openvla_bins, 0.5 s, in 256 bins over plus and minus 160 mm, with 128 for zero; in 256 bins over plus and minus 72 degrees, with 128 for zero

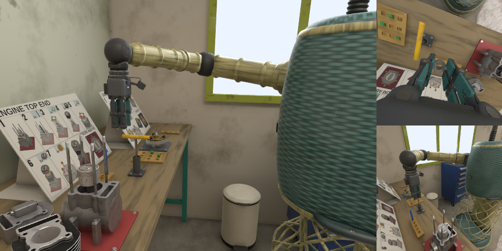R -231 -13 841, -2 97 23, -10 23 -97, 27. Base. Camera 422, 2 -97 -24

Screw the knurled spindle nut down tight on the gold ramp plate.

145 103 224 128 127 128 39 128 128 128
